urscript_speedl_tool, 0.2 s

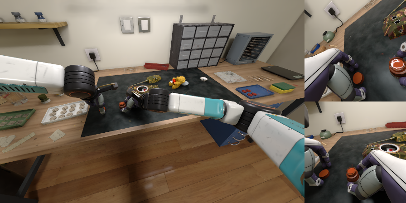R -138 342 352, -73 68 -5, -7 0 100, 8, tips 15 29 121, 15 72 123, 7 33 74, -8 30 67, -17 31 60. L -238 337 345, 0 100 0, 50 0 -87, 52, tips 15 -13 122, 24 -80 123, 6 -80 123, -8 -31 78, -19 -32 70. Camera 356, 0 66 75, 100 0 0

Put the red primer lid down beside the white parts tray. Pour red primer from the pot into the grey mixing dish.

speedl(in_tool([0.015, 0.003, -0.035, 0.00, 0.00, 0.00]), a=5) # right
rq_move(255) # right
set_thumb([0.001, 0.019, 0.000]) # right
set_index([0.003, -0.023, -0.003]) # right
set_middle([0.000, 0.000, -0.008]) # right
set_ring([0.000, 0.000, 0.000]) # right
set_little([0.000, 0.000, 0.000]) # right
speedl(in_tool([-0.012, -0.001, -0.096, 0.04, 0.00, 0.02]), a=5) # left
rq_move(114) # left
set_thumb([0.002, -0.008, 0.000]) # left
set_index([0.000, 0.000, 0.000]) # left
set_middle([0.000, 0.000, 0.000]) # left
set_ring([0.000, 0.000, 0.000]) # left
set_little([0.000, 0.000, 0.000]) # left
